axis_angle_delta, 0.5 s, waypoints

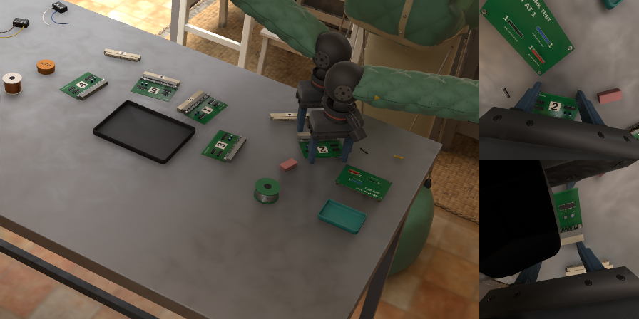R 637 49 18, 0 0 -100, 70 -72 0, 66. L 712 122 14, -1 -2 -100, 70 -72 0, 66. Camera 2033 610 1153, -67 -36 -65, -54 83 10

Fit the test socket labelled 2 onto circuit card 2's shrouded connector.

right position: -0.1 -0.1 0.0; gripper: 11.0
left position: 0.0 0.0 -0.1; rotation: -0.82 0.58 -0.03 0.1; gripper: 11.0
